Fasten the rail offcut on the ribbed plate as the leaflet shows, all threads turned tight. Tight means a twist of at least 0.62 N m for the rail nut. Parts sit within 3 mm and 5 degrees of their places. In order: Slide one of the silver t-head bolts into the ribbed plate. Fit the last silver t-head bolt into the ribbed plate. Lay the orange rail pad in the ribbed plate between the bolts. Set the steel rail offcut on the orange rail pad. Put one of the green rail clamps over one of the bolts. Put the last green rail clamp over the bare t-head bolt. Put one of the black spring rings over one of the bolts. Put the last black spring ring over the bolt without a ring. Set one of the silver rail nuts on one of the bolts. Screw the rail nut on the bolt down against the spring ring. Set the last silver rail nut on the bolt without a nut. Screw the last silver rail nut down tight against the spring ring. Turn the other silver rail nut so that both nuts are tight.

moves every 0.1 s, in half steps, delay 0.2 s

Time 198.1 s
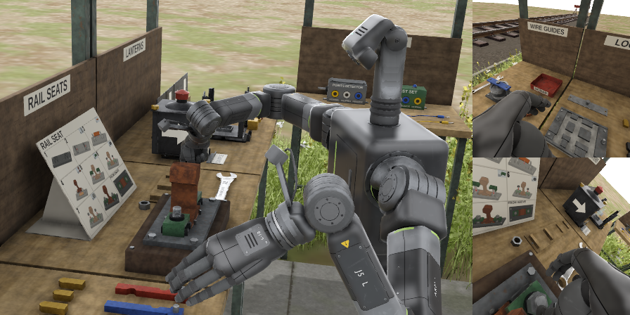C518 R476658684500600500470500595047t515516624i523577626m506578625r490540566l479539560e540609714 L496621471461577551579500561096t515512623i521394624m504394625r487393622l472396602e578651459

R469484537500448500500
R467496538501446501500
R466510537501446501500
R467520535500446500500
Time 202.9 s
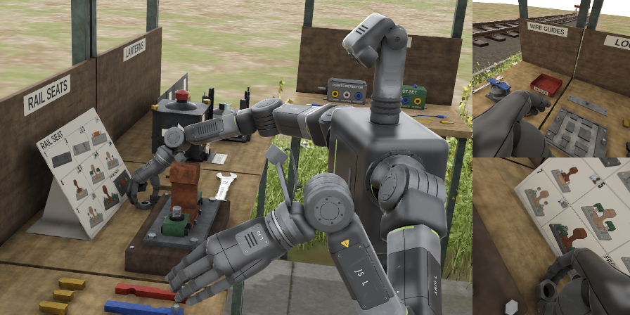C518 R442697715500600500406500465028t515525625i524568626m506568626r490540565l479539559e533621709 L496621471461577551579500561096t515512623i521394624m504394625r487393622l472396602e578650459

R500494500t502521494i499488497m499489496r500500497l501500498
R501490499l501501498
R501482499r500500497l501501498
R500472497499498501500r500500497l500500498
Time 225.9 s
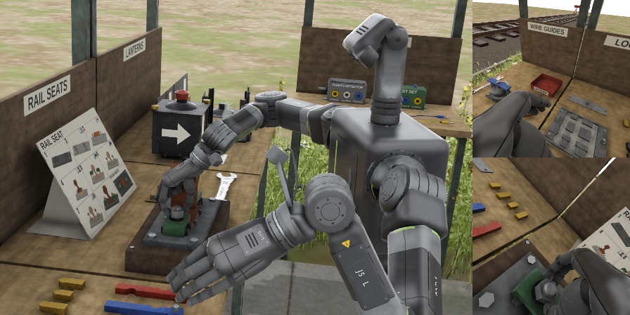C518 R472668636500600500401500486033t506522623i525571625m506569625r490543556l478541551e534615710 L497621471461577551579500561096t515512623i521394624m504394625r487393622l472396602e578651459

Rt505497501m501504500l501499506
Rr500499503l500500504
Rr500500502l500500503
Rr500500502l500500502
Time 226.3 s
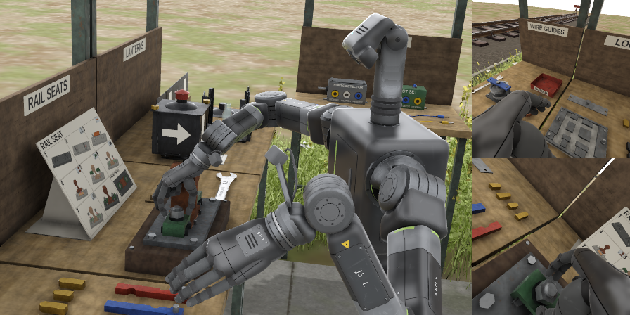C518 R472668636500600500401500487047t515515624i524577625m507578625r490541562l479539556e534615710 L497621470461577551579500561096t515512623i521394624m504394625r487393622l472396602e578651459

hold
Rr500500502l500500501
Rr500500502
hold
R500498500
R499494499
R500488497
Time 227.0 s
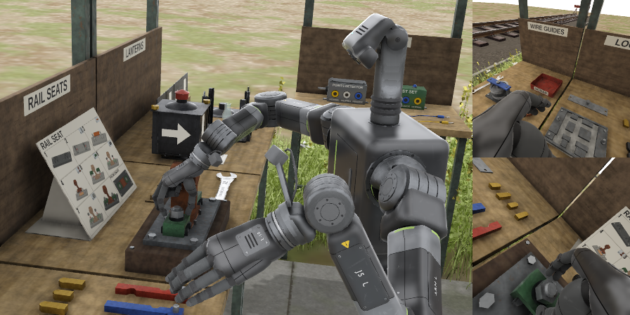C518 R472668636500600500401500487047t515516624i524577625m507578625r490540566l478539559e534615710 L496621471461577551579500561096t515512623i521394624m504394625r487393622l472396602e578651459

R500480494503500500500
R500474492506498500500
R500470486513498501500
R503472483524496504500
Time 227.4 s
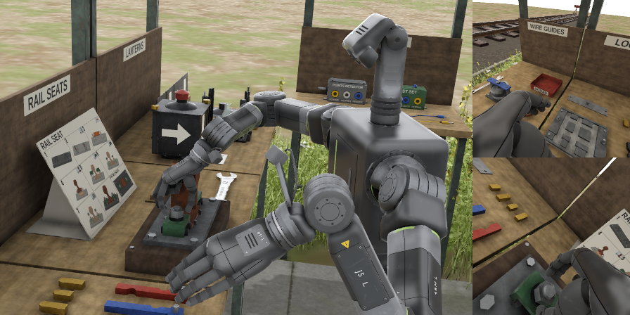C518 R472665636500600501401500486047t515516624i524577625m507578625r490540566l478539559e533615710 L497621471461577551579500561096t515512623i521394624m504394625r487393622l472396602e578651459

R506480477537492506500
R507488476545492506500
R509492475551490509500
R510494476551490511500
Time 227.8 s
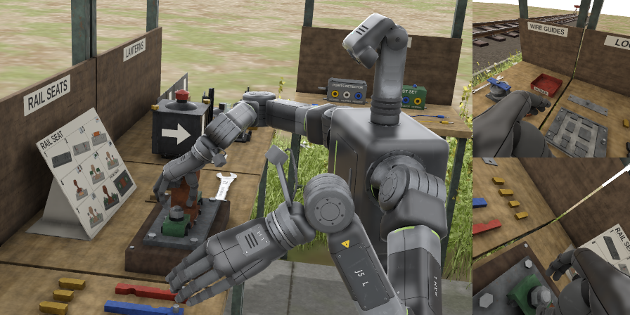C518 R473661632496598521402500482047t515516624i524577625m507578625r490540566l478539559e524614704 L497621471461577551579500561096t515512623i521394624m504394625r487393622l472396602e578651459

R510496479547492510500
R509498483538494507500
R506498492525494506500
R503498497516496504500
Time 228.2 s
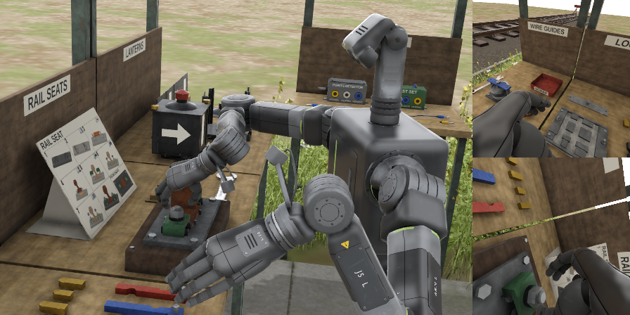C518 R474659628486582556403500476047t515516624i524577625m507578625r490540566l478539559e507615687 L496622470461577551579500561096t515512623i521394624m504394625r487393622l472396602e578651459

hold
R501500501
hold
hold
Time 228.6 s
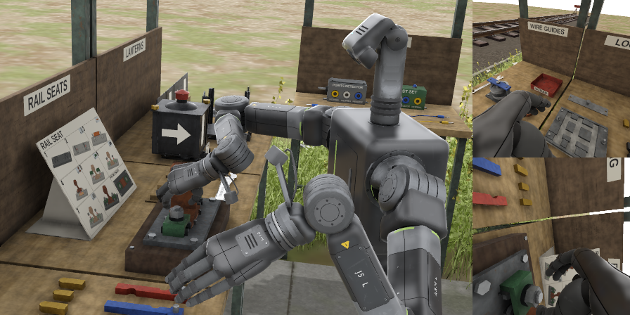C518 R475659628484578561403500474047t515516624i524577625m507578625r490540566l478539559e505614684 L496621470461577551579500561096t515512623i521394624m504394625r487393622l472396602e578651459

Ri500501500m500499500
Rt500495501i499507501m499492497
Rt500486501i496517501m498479484
Rt500477500i494523500m499469466
Rt501477498i494521497m501475459
Ri495512497m501487470
Rm501499485
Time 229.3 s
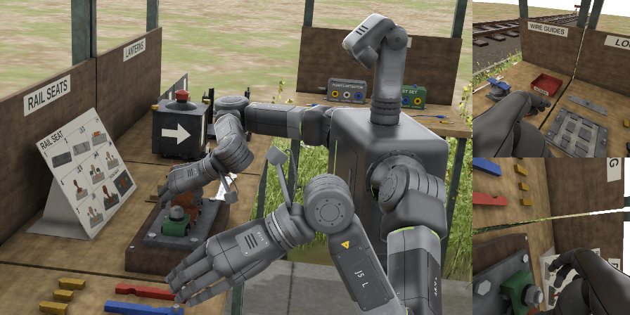C518 R475659628484578561403500474061t515498625i519597626m505550600r490540566l478539559e505615684 L496621470461577551579500561096t515512623i521394624m504394625r487393622l472396602e578651459

Rm500500492
Rt500499500
hold
hold
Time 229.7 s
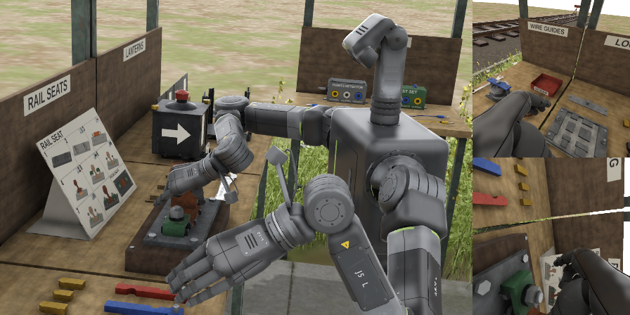C518 R475659628484578561403500474072t515488623i515605624m506544576r490540566l478539559e505615684 L496621470461577551579500561096t515512623i521394624m504394625r487393622l472396602e578651459

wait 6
R500500503t500507502i500489502
R500502503t500513502i500483502
R500506506500502500500t500514501i500484501
R500506508t500510500i500489500
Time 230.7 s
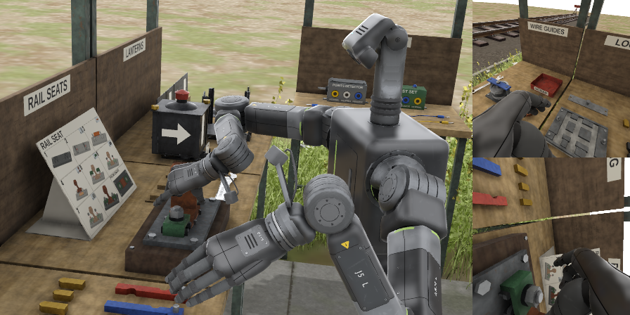C518 R475659628484578561403500474066t515491624i515599625m506544574r490540566l478539559e505615684 L496621470461577551579500561096t515512623i521394624m504394625r487393622l472396602e578651459

R499508510t500506500i500489500
R499508510i500490500
R497508508500502500500t500502498i500496500
R497508508t500507499i500497500
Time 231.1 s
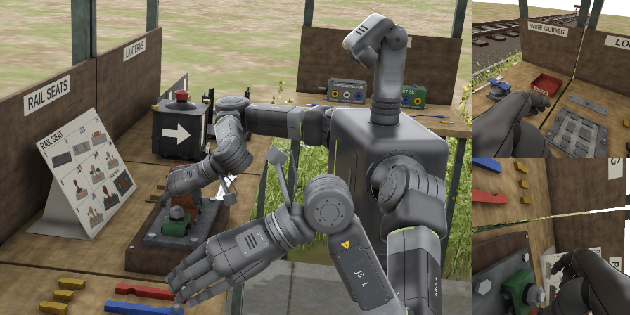C518 R474660629484578561403500475045t516504626i515584626m506544574r490540566l478539559e506615685 L496622470461577551579500561096t515512623i521394624m504394625r487393622l472396602e578651459

R499508507t500510500
R500506508t500501500
R499508510500502500500t500511499i501487498m500500499r500500499
R499508510t500501500i499500500m500500501r499500500
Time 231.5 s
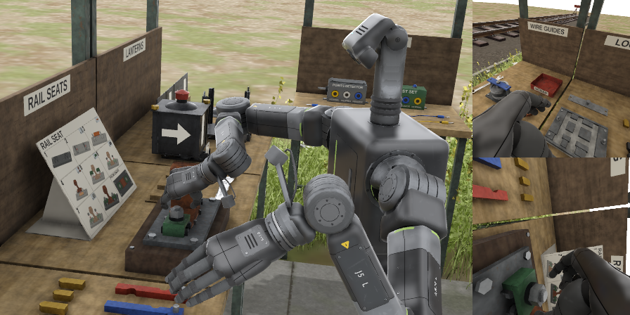C518 R474662630485578561403500476036t515510624i515578626m506544574r490540566l478539559e507616686 L496621470461577551579500561096t515512623i521394624m504394625r487393622l472396602e578651459

R499508510t499504500i499502500m500500501
R499506510m500500501r500500501
R499508510500502500500t500502500
R499510510t500501500i500501500
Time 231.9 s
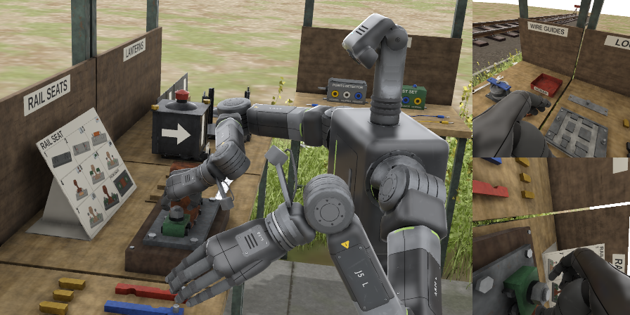C518 R473664632486578561403500477030t515515625i515576625m506544575r490540566l478539559e508617687 L496621470461577551579500561096t515512623i521394624m504394625r487393622l472396602e578651459

R497514511e506498509
R497514514
R499512513
R500510508
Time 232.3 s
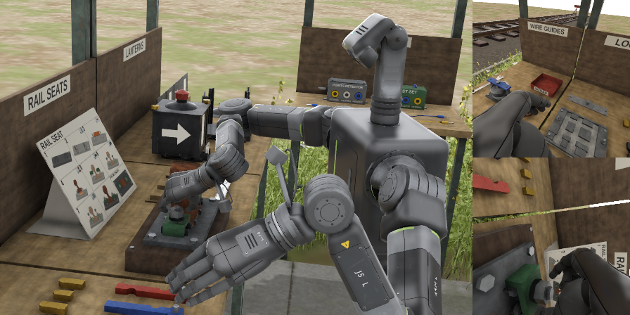C518 R473667634486578562403500477030t515516625i515577625m506544575r490540566l478539559e509617689 L496621470461577551579500561096t515512623i521394624m504394625r487393622l472396602e578650459

R500504506
hold
hold
Rt500503500i500497500
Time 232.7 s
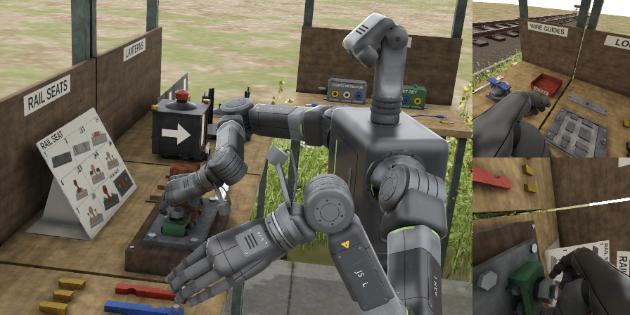C518 R473669636486578562403500478030t515516625i515577625m506544575r490540566l478539559e510618689 L496621470461577551579500561096t515512623i521394624m504394625r487393622l472396602e578651459

Rt500505500i500495500
Rt500505500i500495500
Rt500505500i500495500
Rt500505500i500495500
Rt500504500i500495500
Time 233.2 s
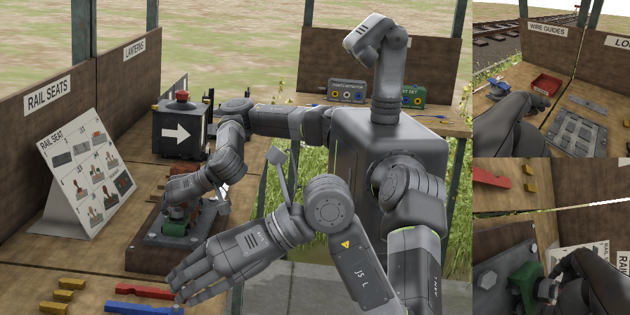C518 R473669636486578562403500478023t515520625i515573625m506543575r490540566l478539559e510618689 L496621470461577551579500561096t515512623i521394624m504394625r487393622l472396602e578650459

Rt500505500i500495500
Rt500501500i500494500
Rt501509498i501491498m500500499r500500499
Rt502528491i504473490m500500497r500500497l501500498
Rt505543479i508459478
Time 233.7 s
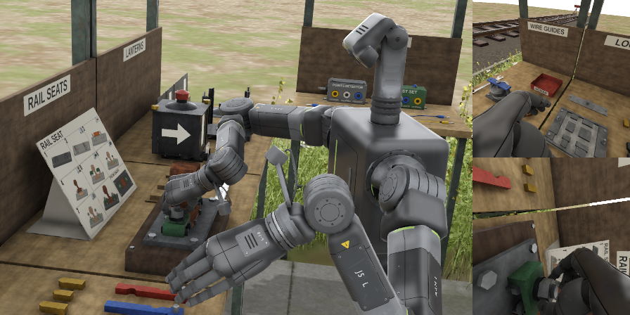C518 R473669636486578562403500478015t515525625i515567626m506544573r490540565l478539559e510618689 L496621470461577551579500561096t515512623i521394624m504394625r487393622l472396602e578650459

Rt506547475i509456474m500500497r500500497l501501497
R500498500500502500500t506548475i509455474m500500497r500500497
R499498501500512500500m500500497r500500497l501500498
R496498499500524500500t506546476i509454473m500500497r500500497l500500498
R494498500500530500500m500500497r500500497l500500498
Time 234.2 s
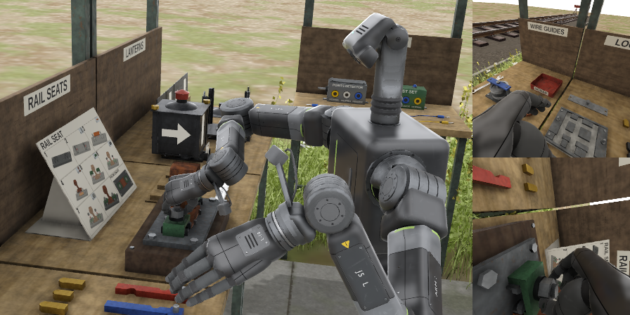C518 R473669636488578562402500481013t515528624i516568625m506544570r490540562l479540556e509618689 L497621471461577551579500561096t515512623i521394624m504394625r487393622l472396602e578650459

R494498500500530500500e477496469
R496498501500530500500t509547475i508455475m500500497r500501497l500501498e475478466
R496498501500532500500e472458463
R497496500500532497500i508456476m500500497l500501498e473454462
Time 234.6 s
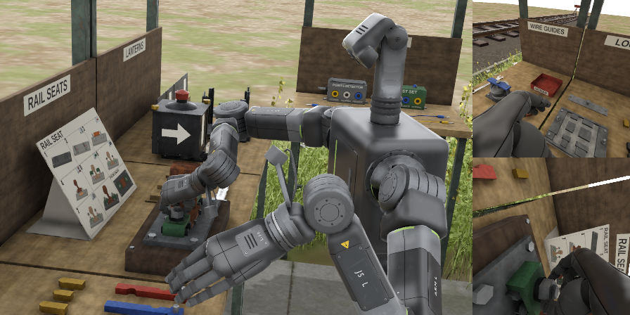C518 R472669636501578563400500501014t511526624i516566624m506544566r490540559l479540553e505617682 L496621470461577551579500561096t515512623i521394624m504394625r487393622l472396602e578651459

R496496501500532497500t513548474i508457476m500501498r499501499e477458463
R497496503501534499500e480464466
R497496503501534499500e483468469
R497496503500534497500t514549474i508458478m500501499r500501499l500501499e485472465
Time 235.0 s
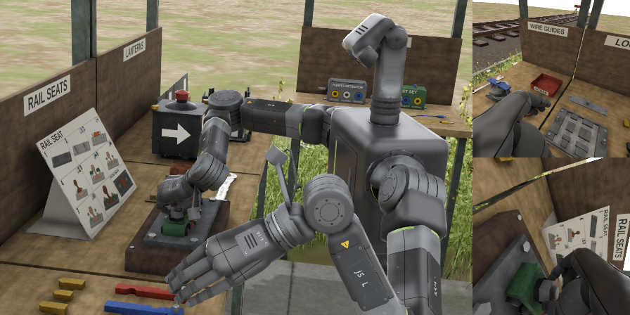C518 R472669636514578561403499523014t510526624i516565624m506544563r490542557l478541551e500608675 L496621470461577551579500561096t515512623i521394624m504394625r487393622l472396602e578650459

R497494503500532497500e487476470
R499494501500522497500
hold
Rt516549473r500501500
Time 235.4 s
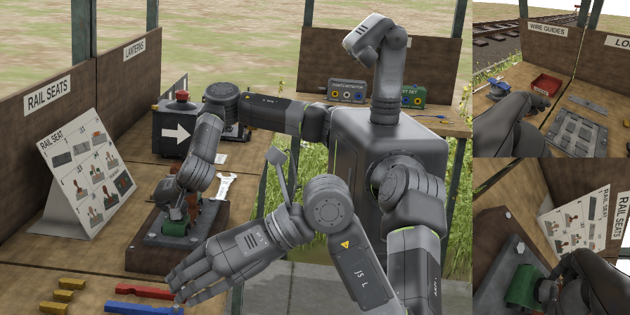C518 R472669636525578558408499540015t509526624i516565624m506545563r490542556l478542551e498604670 L496622470461577551579500561096t515512623i521394624m504394625r487393622l472396602e578651459

hold
R501496501499506499500
R499496501499514499500e496492487
R499496501500522497500t517549473i508459479
R499496501500524497500e493490482
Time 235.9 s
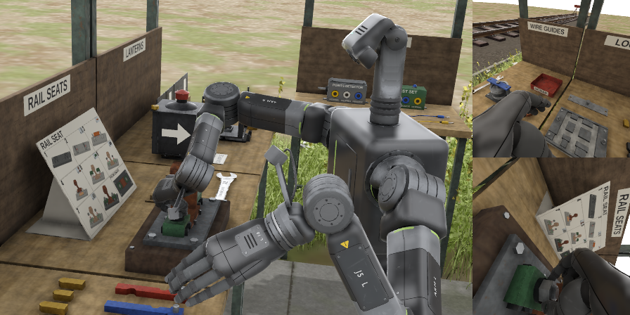C518 R472669636525578557409499541015t509525624i516565623m506545562r490543556l478542551e498604671 L496621470461577551579500561096t515512623i521394624m504394625r487393622l472396602e578651459

R499496501500524497500e493486479
R499496501500524497500t518550472
R499496501500526497500e494492483
R499496501500526497500
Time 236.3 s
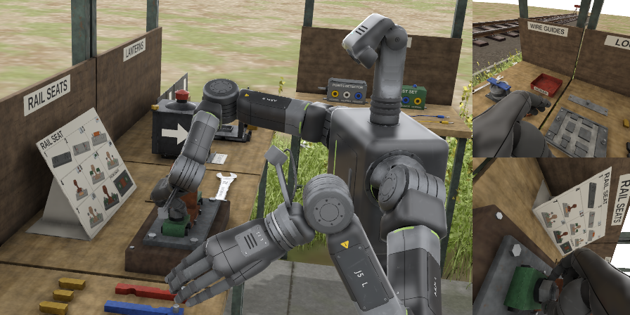C518 R472669636533578554415499553015t509525624i516565623m506545562r490543556l478542551e497601668 L496621470461577551579500561096t515512623i521394624m504394625r487393622l472396602e578651459

R499496501499526499500e494494483
R499496501499526499500t519550472
R499494501500524497500e496492484
R499496501500518497500
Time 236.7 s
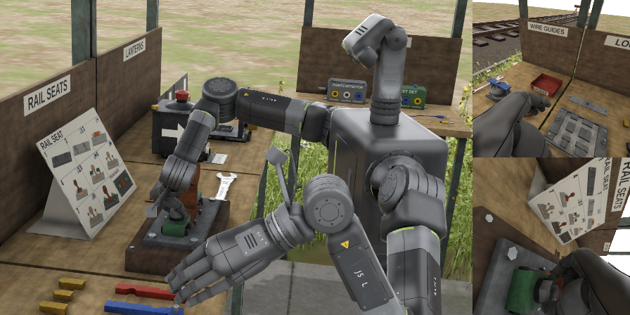C518 R472669636540578548424499565015t509525624i516565623m506545562r490543556l478542551e496600665 L496622470461577551579500561096t515512623i521394624m504394625r487393622l472396602e578651459

Rt521550471i508459480
hold
hold
Rt517541482i504468487
Rt506515497i501488497
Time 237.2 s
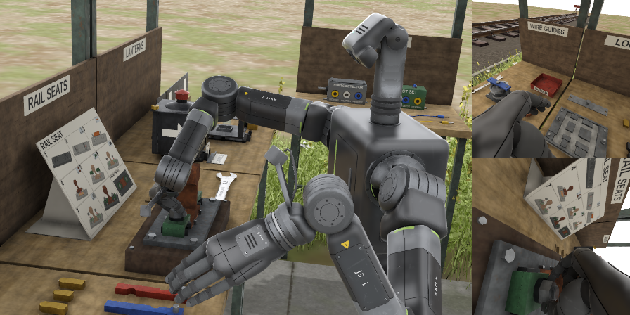C518 R472669636542578546427499568015t510525624i517566624m506545562r490543556l478542551e496599664 L496621470461577551579500561096t515512623i521394624m504394625r487393622l472396602e578651459

Rt500499500i499500500
Ri499501500
Rt500499499i499502500
Rt501499499i500502500
R503498503t502496499i500506500m500499502r500499501l500499501
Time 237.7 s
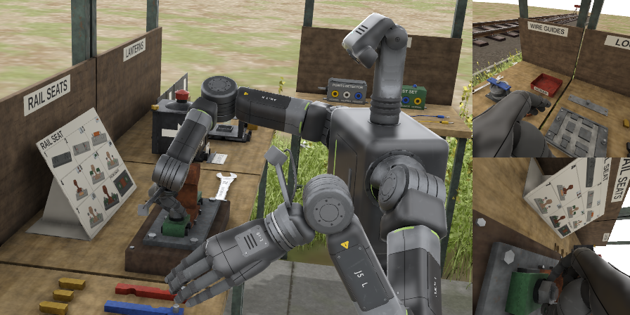C518 R471669636544578545429500570020t509522624i517568624m506545562r490543556l478542551e496599663 L496622470461577551579500561096t515512623i521394624m504394625r487393622l472396602e578650459

Rt504492500i499511501m500499505r500500503l501497503
Rt505495500i499511501m500499506r500498506l500499504
Rt504499501i499505501m500500506r500499503l501498504
Ri499499500m500500506r500497504l501499506
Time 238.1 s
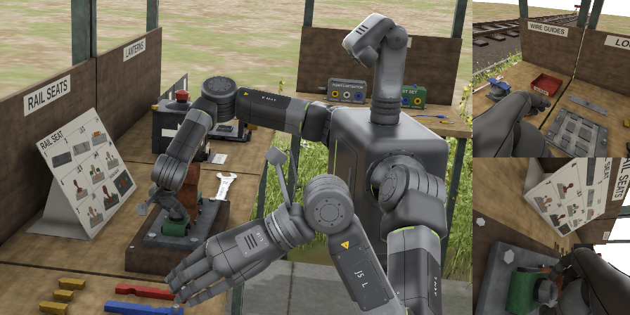C518 R472669636545578545429500571031t512516624i516578625m506544567r490542559l478540553e496599663 L496622470461577551579500561096t515512623i521394624m504394625r487393622l472396602e578650459

Rt501502500i499496500m500499505r500498504l501499504
Ri500496500l500500503
R500496500i500498500m500500502
R499494499t500498500i500502500m500500501r500501502l500500501e499484490
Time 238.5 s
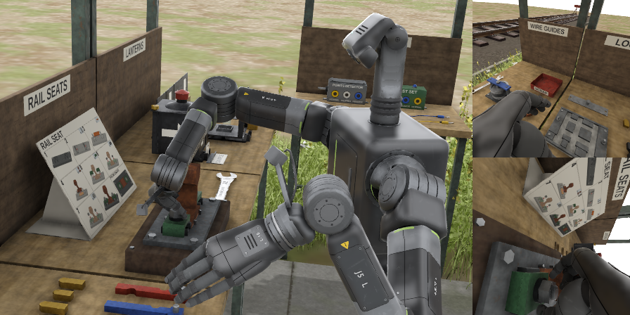C518 R472669636545578545429500571028t514517624i515577625m506544573r490539564l479539558e496599663 L496622470461577551579500561096t515512623i521394624m504394625r487393622l472396602e578651459

R494484494e500468486
R492474489499498501500i500501500e499458479
R487458476494494506500t501500500e504444476
R487444467490488507500e511426475
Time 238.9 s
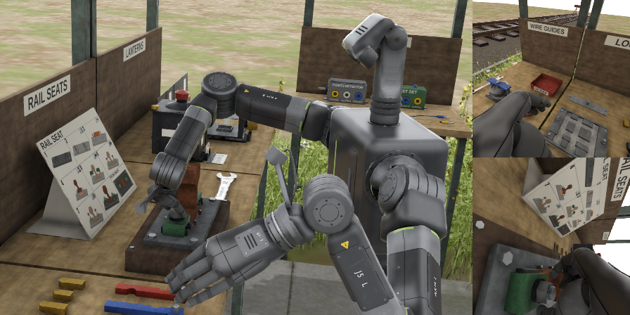C518 R470666634544578544429500570029t514516624i515578625m506543574r490540566l479539559e496594660 L496621470461577551579500561096t515512623i521394624m504394625r487393622l472396602e578650459

R490432453486482511500e517422477
R492426443482476515500e520434489
R493424436477472517500
R493424431476470515500
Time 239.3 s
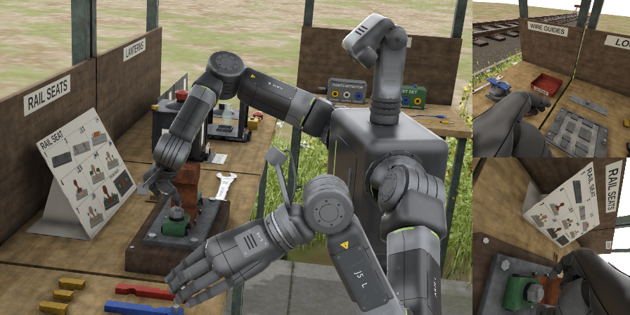C518 R467653624532585541421500561029t515516624i515577625m506543574r490540566l479539559e499579656 L496622470461577551579500561096t515512623i521394624m504394625r487393622l472396602e578651459

R495428426474468514500
R495434426474470514500
R493442434476474513500
R495452446480478508500e510480501
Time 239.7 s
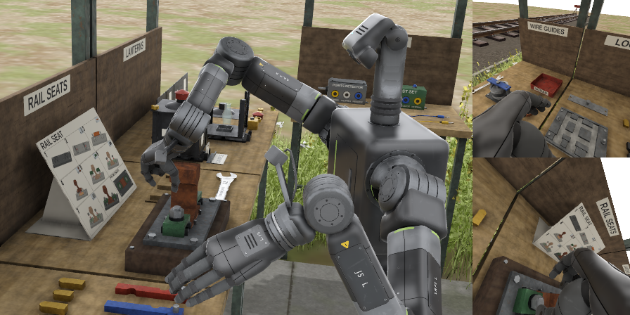C518 R465638608514594530409500541029t515516624i515577625m506543574r490540566l479539559e502571657 L496622470461577551579500561096t515512623i521394624m504394625r487393622l472396602e578650459

R496466465484484504500e508484503
R497476477489490503500
R499488490494494503500
hold
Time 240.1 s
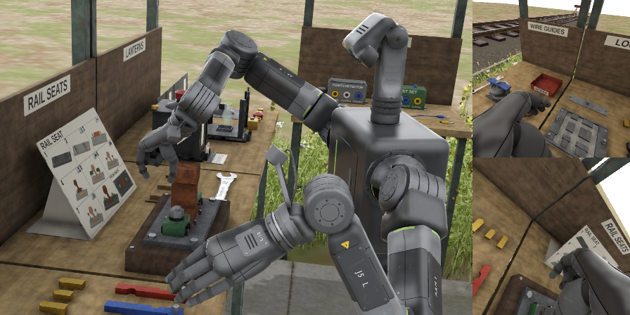C518 R464631598507598521405500530029t515516624i515577625m506543574r490540566l479539559e504568657 L496622470461577551579500561096t515512623i521394624m504394625r487393622l472396602e578650459

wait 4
R501498504
hold
hold
hold
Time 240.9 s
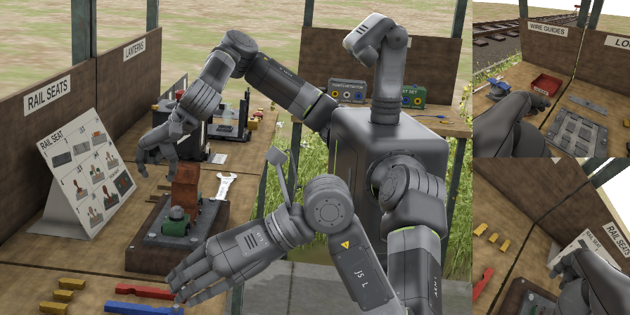C518 R463630598506598520404500528029t515516624i515577625m506543574r490540566l479539559e504568657 L496622470461577551579500561096t515512623i521394624m504394625r487393622l472396602e578650459

B500499497
B499495490
B498490479
B496485467
B495480456
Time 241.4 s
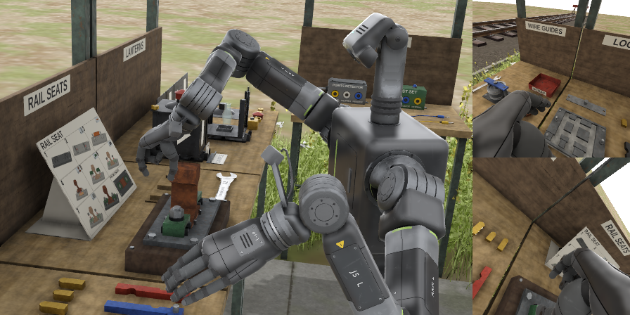C518 R464630603506598520405500531029t515516624i515577625m506543574r490540566l479539559e507568662 L493622474462577552581500559096t515512623i521394624m504394625r487393622l472396602e574650462

B494476448
B493473439
B492470432
B491468428
